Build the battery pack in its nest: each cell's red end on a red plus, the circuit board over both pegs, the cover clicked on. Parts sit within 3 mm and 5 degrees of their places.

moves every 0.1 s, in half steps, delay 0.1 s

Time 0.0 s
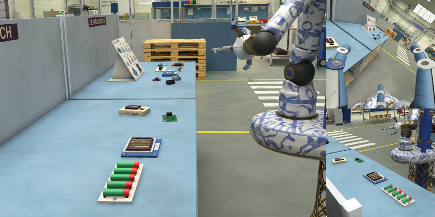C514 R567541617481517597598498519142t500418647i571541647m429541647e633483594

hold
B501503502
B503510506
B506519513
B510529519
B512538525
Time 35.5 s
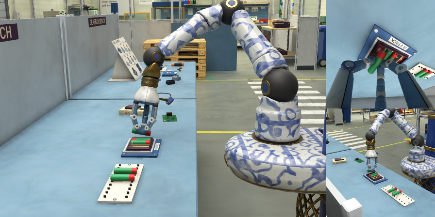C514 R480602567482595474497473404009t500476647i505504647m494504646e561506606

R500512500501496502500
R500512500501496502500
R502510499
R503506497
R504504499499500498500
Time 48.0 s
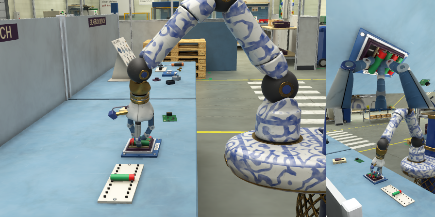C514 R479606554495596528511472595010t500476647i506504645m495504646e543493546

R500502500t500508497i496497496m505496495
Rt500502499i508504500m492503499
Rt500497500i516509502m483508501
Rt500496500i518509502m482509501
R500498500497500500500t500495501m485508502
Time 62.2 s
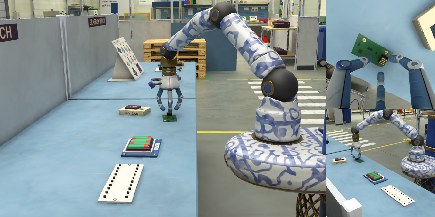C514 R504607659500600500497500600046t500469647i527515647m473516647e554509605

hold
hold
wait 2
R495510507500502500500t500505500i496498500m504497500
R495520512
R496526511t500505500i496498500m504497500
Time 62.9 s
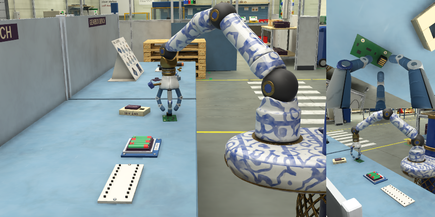C514 R504609660500600500497500600040t500472647i525514647m475514647e553511606

R498522504t500505500i496498500m504498500
R500514500t500505500i496498500m504498500
Rt500505500i496498500m504498500
Rt500505500i496498500m504498500
Rt500505500i496498500m504498500
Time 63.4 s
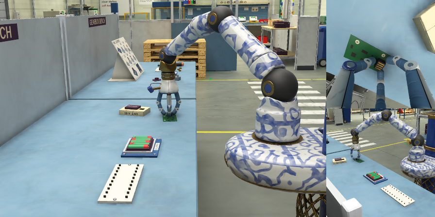C514 R503612661500600500497500600027t500480647i519511647m481511647e552512607

Rt500505500i496498500m504497500
Rt500501500i499500500m501499500
Rt500504498i494497497m506496497
Rt500508496i489494494m511493494
Rt500511494i486492492m514492492
Ri487492493
Rt500510495
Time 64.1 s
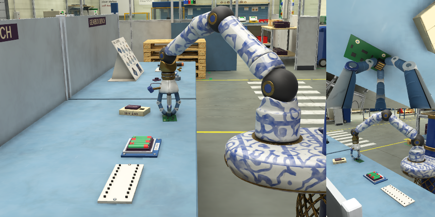C514 R503612661500600500497500600022t500483646i517510646m483510646e552512607

hold
Ri487493494
hold
R500494500
R499472498
R497446490503500503500
R490432454517502517500
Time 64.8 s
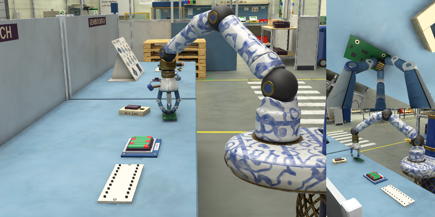C514 R503606660499600501497499600022t500483646i517510646m483510646e553509605

R483432413531504534500
R480442382536504543500
R476458370533502543500
R473478367521502535500
R472490368509502526500
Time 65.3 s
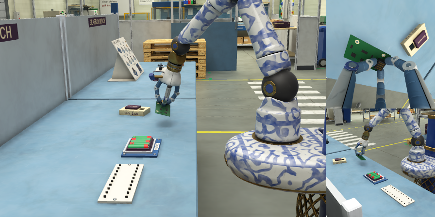C514 R497593633467590527506473596022t500483646i517510646m483510646e567486576

R470500366496502517500
R469508368486500509500
R467512369483500501500
R467512372481500492500
R466514370478502477500e469506484
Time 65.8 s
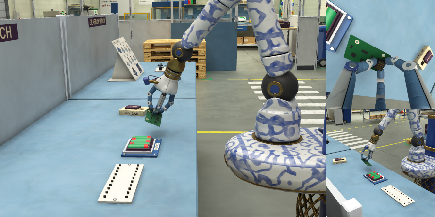C514 R489595598462590519508483598022t500483646i517510646m483510646e568483563

R465514373475504463500
R467516385476504455500
R469516396478502454500
R479516427484502464500
R487516456488502479500
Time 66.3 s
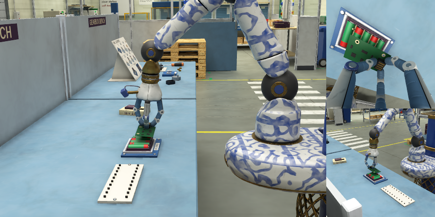C514 R483599569496600503508497600022t500483646i517510646m483510646e552489561

R496510483494500489500
R497504497497500497500
R500500500
hold
hold
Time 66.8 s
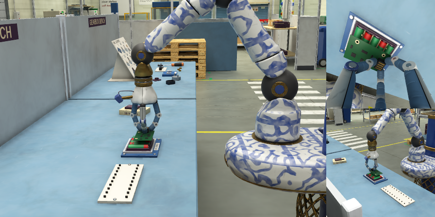C514 R483600567500600500508500600022t500483646i517510646m483510646e549490562

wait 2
R488504502
R478508502502500499500
R480510501
R490510500
R497510503
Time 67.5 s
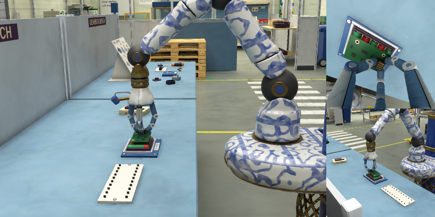C514 R479602567501600501508499600022t500483646i517510646m483510646e545493562

R498508501
R500506500
R500506500
hold
R500504500
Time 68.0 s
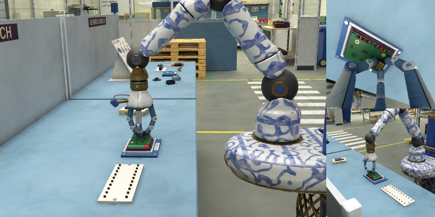C514 R479604567501600501508499600022t500483646i517510646m483510646e544493562

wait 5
Rt500505498i493497497m507496497
R500498500t500501500i499500500m501500500
Rt500499500i501500500m499500500
R500498500t500498500i501500500m499501500
Rt500498499i502501499m499501499
R500496500t500497500i502501500m498501500
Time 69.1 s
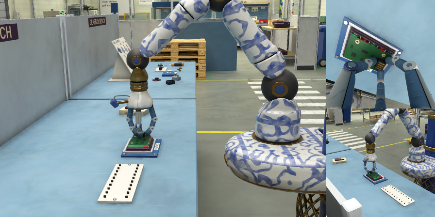C514 R479604567500600501508499600026t500480646i519511646m481511646e544493562

R501480502501500502500t500491500i507504500m493504500
R501460507502500506500t500485500i512507500m488507500
R500446528506500526500t500482500i515509500m485509500
R499440550513500547500t500482500i516510500m484509500
R500446557514500555500t500482500i517510500m483509500
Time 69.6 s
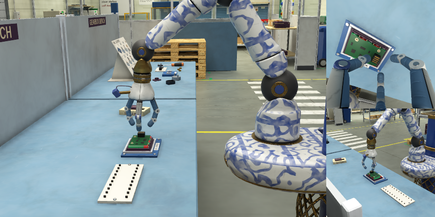C514 R478594573483598505509496600064t500460646i534520646m466520646e556487561

R499460552514500551500t500482500i517510500m483509500
R496476539511500538500t500482500i517509500m483510500
R499484527508500525500t500482500i516509500m484510500
R500492513503500513500t500487500
hold
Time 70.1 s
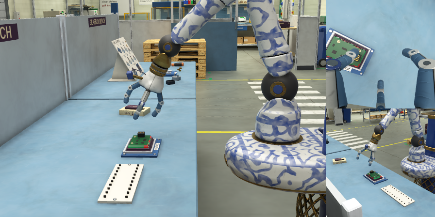C514 R477587582454588512511492599119t500432647i559534647m441534647e568482559

R500500500
hold
hold
B500497500
B500488500
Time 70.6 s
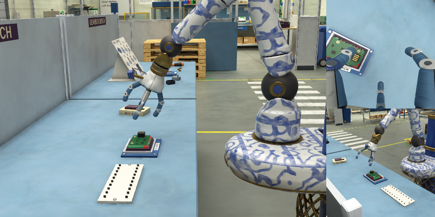C514 R477587582454588513511492599123t500430646i560535647m440535647e568482560

B500475499
B500463499
B500455499
B500450499
B500450499
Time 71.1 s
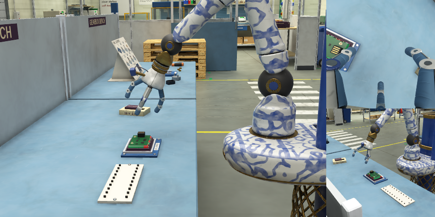C514 R478587602454588513511492599123t500430646i560535647m440535647e569482579

B500453499
B501460499
B501470499
B500483500
hold
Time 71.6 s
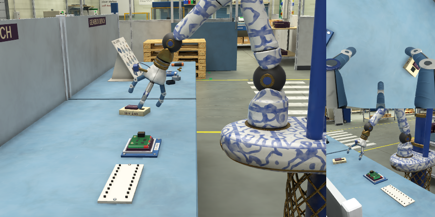C514 R479587621454588512511492599124t500430646i560535647m440535647e570482597

hold
hold
hold
hold
hold
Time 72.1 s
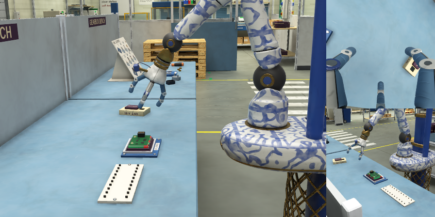C514 R479587621454588513511492599124t500430646i560535647m440535647e570482597

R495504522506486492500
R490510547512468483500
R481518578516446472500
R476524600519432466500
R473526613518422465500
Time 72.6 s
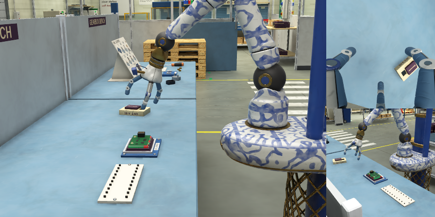C514 R476591635466594509475482595124t500430646i560535647m440535647e561487608

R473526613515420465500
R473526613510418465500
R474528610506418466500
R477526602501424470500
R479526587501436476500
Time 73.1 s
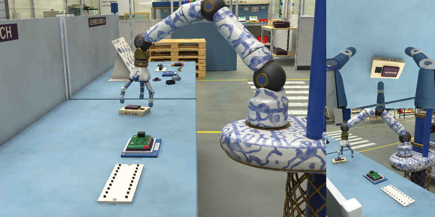C514 R470598663493600501414493551124t500430646i560535647m440535647e544508631

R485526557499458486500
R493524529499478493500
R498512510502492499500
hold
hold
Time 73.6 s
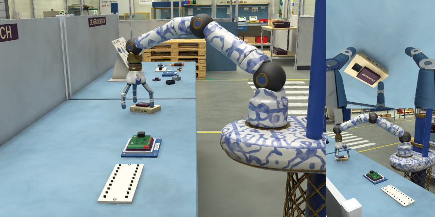C514 R468603671500600500405500532124t500430646i560535647m440535647e538519636

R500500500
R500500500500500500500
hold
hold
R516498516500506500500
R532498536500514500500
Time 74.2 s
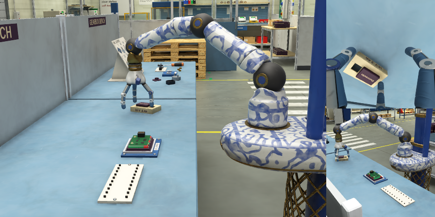C514 R469603672500600500406500534124t500430646i560535647m440535647e539518637

R546498553500520500500
R551500556500524500500
R544500547500520500500e526496522
R528500531500512500500
R513500515
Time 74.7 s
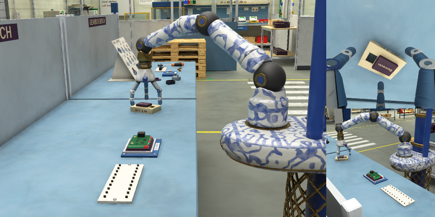C514 R479603684500600500413500549124t500430646i560535647m440535647e545517642

hold
hold
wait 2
R500498500500502500500
hold
hold
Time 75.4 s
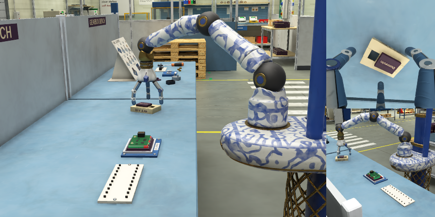C514 R479603685500600500413500550124t500430646i560535647m440535647e545517642

hold
R500508500t500507500i496498500m504497500
R499518498
R499526498500502500500i496498500
R500530500i496497500m504498500
R500530500i496497500m504498500
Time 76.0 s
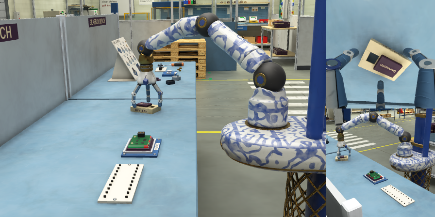C514 R479607684500600500414500551112t500437646i556532647m444532647e544519642

R500524500t500501500i496497500m504498500
R500514500t500502500i495498500m504498500
Rt500503500i495498500m504498500
Rt500504500i495498500m504498500
Rt500504500i495497500m504497500
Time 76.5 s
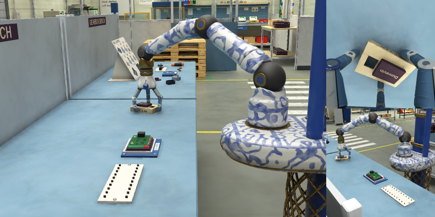C514 R479611685500600500414500551100t500440646i549529646m450529647e543520643

Rt500503500i496497500m504497500
Rt500503500i496497500m504497500
Rt500503500i499500500m500501500
Rt500504500i500501500m500501500
Rt500506500i491495500m509495500
Rt500520498i471483494m529483494
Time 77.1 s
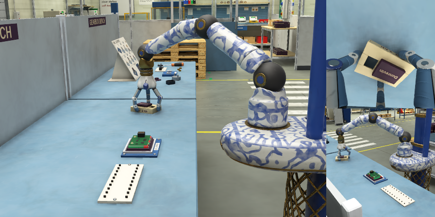C514 R479611685500600500414500551093t500445646i546527647m452528647e543520643

Rt500534493i456474483m545474484
Rt500539490i452473478m549473479
Ri452475479m548474480
hold
hold
R502472499t500536491
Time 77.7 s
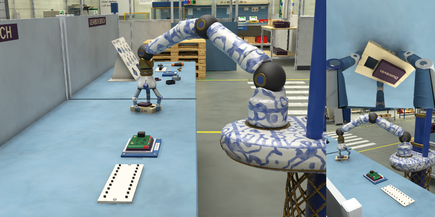C514 R479611685500600500414500551087t500448646i544525646m454525646e543520643

R501444492503496503500
R500426459509480514500
R499426420519462526500m549475480
R500438386528448534500
R500456371533442537500
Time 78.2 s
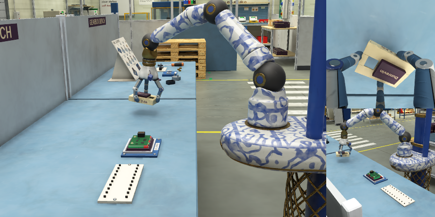C514 R479595670482598510406480528087t500448646i544525646m454525646e556499631

R500472365534440532500
R499478364532440523500
R496486363527440514500
R495492365521440503500
R495496365516440497500
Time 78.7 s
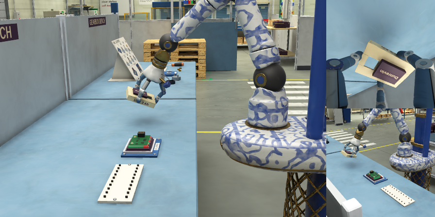C514 R478589636455588518413462469087t500448646i544525646m454525646e568485609

R493500366513440494500
R493502366514440491500e503496485
R492504364514440489500i452476479m549475480
R492508367513440481500
R490510365513440471500
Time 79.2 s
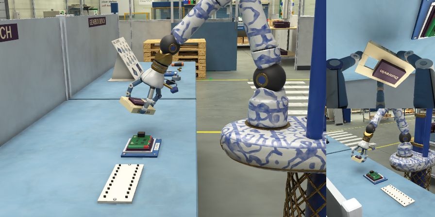C514 R477590600457590506440477423087t500448646i544525646m454525646e568484603

R489514367512440461500
R489516370512440454500
R489518380506444454500
R490518394503450459500
R495516424500464469500
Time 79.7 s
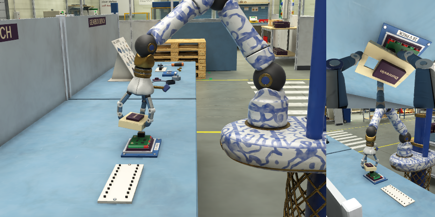C514 R476594568491600501483499402087t500448646i544525646m454526646e544496605

R497514453500478482500
R499510480499490493500i451476479m550476480
R501504494499498498500
hold
hold
